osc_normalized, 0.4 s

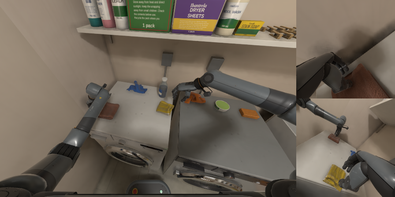R 570 -197 1025, 2 11 -99, 45 89 10, 31, tips 17 23 124, 26 71 125, 6 71 124, -15 71 121. L 621 380 884, 0 -18 -98, -27 -95 18, 28, tips 17 -25 124, 26 -69 125, 6 -68 124, -15 -69 121. Base. Head 0 46. Camera 131 0 1478, 70 0 -72, 0 -100 0

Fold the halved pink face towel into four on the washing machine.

[0.000, 0.000, 0.000, 0.000, 0.000, 0.000, 0.34, 0.000, 0.000, 0.000, 0.000, 0.000, 0.000, 0.000, 0.000, 0.000, 0.000, 0.000, 0.000, -0.006, -0.010, -0.024, 0.000, 0.000, 0.000, 0.33, 0.000, 0.000, 0.000, 0.000, 0.000, 0.000, 0.000, 0.000, 0.000, -0.003, -0.007, 0.000, 0.000, 0.000, 0.000, 0.000, 0.000]
